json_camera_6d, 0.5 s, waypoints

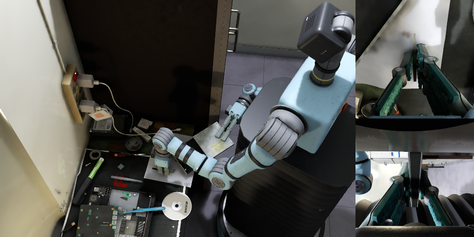R 175 72 1765, -55 77 -33, 6 43 90, 11. L -51 196 1730, -1 55 84, -24 81 -54, 7. Camera 2258, -2 -55 -83
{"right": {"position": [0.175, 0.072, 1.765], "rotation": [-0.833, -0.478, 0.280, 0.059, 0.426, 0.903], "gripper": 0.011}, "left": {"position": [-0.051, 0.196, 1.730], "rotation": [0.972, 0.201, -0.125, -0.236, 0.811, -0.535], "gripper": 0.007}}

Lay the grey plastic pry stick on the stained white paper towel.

{"right": {"position": [0.175, 0.072, 1.765], "rotation": [-0.833, -0.479, 0.278, 0.056, 0.427, 0.902], "gripper": 0.000}, "left": {"position": [-0.051, 0.197, 1.731], "rotation": [0.972, 0.204, -0.121, -0.236, 0.811, -0.535], "gripper": 0.019}}
